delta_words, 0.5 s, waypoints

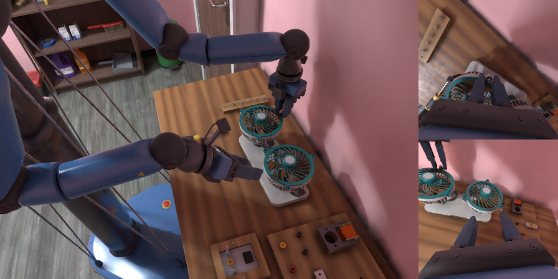R 50 584 389, 77 62 18, 48 -37 -80, 51. L 175 626 626, 0 100 0, 68 0 -73, 20. Base. Camera 768, -6 76 64, 100 8 0

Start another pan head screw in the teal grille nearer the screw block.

R right 0 tipaway 0 L left 1 up 8 away 1 ccw 1 B500500500
